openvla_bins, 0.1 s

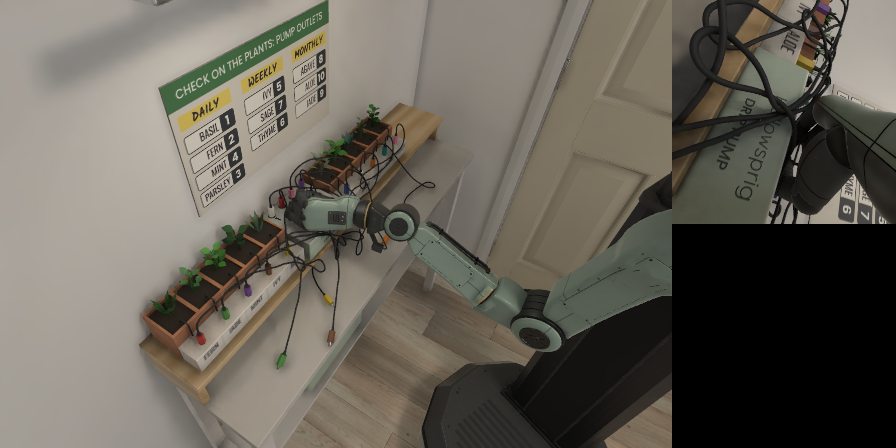R -87 -59 1045, -55 -45 70, -84 27 -48, 0, tips 20 42 129, 25 67 131, 8 54 75, -13 52 67. Base. Camera 884, 0 -70 -72

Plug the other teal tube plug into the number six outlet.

128 128 128 128 128 128 1 128 128 128 128 128 128 128 128 128 128 128 128 128 128 128
